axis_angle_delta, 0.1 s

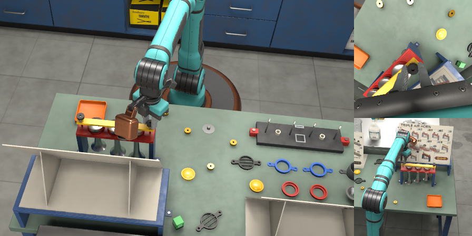R 670 -170 218, 0 -1 -100, 60 80 -1, 24. Camera 1609 -147 1374, -64 4 -77, 0 100 5

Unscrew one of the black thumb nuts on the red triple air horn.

position: 0.0 0.0 0.0; rotation: 0.02 0.00 1.00 36.0; gripper: 1.5
